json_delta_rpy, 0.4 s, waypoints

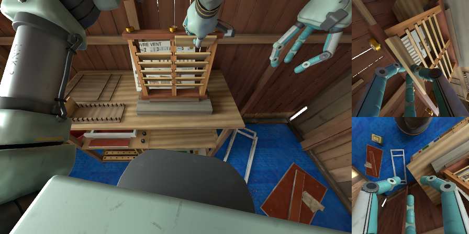R 485 -261 385, 0 -1 -100, 82 58 -1, 49, tips 0 -33 147, 28 16 147, -28 16 147. L 608 19 394, 71 13 -69, -68 -13 -73, 12, tips 0 9 147, 13 -10 146, -13 -10 146. Base. Camera 99 11 562, 60 10 -80, 16 -99 0

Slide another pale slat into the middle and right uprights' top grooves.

{"right": {"position": {"x": 0.5, "y": 0.1, "z": -0.1}, "thumb": {"thumb_x": 0.0, "thumb_y": -0.6, "thumb_z": 0.1}, "index": {"index_x": 0.3, "index_y": -0.7, "index_z": -0.1}, "middle": {"middle_x": -0.5, "middle_y": -0.5, "middle_z": 0.0}}, "left": {"position": {"x": 10.3, "y": 2.4, "z": -11.0}, "grip": 0.00, "thumb": {"thumb_x": 0.0, "thumb_y": -12.9, "thumb_z": -6.5}, "index": {"index_x": -2.8, "index_y": 8.4, "index_z": -2.7}, "middle": {"middle_x": 2.7, "middle_y": 8.4, "middle_z": -2.7}}, "base": {"forward": -0.2, "left": 0.0, "turn_left": 0.0}}
